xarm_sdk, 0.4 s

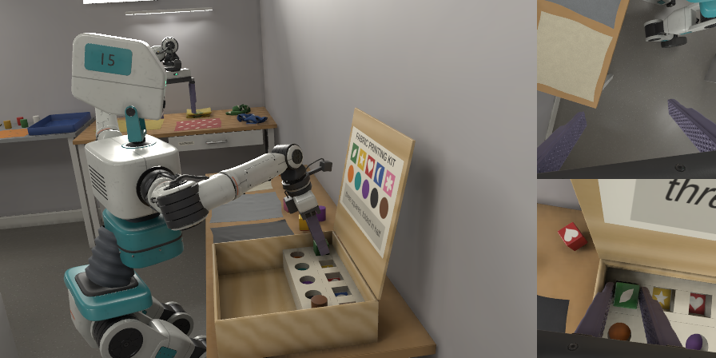R 340 -516 83, 28 -13 -95, -44 -90 0, 40. L 363 380 308, -1 0 -100, -100 0 1, 128. Base. Camera -351 -1337 642, 52 79 -33, 82 -56 -5
right.set_servo_cartesian([339.9, -515.6, 82.8, -179.8, -18.2, -26.2])
right.set_gripper_position(267)
left.set_servo_cartesian([362.8, 380.3, 308.1, 179.6, -0.2, -89.8])
left.set_gripper_position(850)
base.move(0.0, 0.0, 0.0)

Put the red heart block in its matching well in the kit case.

right.set_servo_cartesian([340.1, -515.2, 98.9, -179.7, -18.2, -26.2])
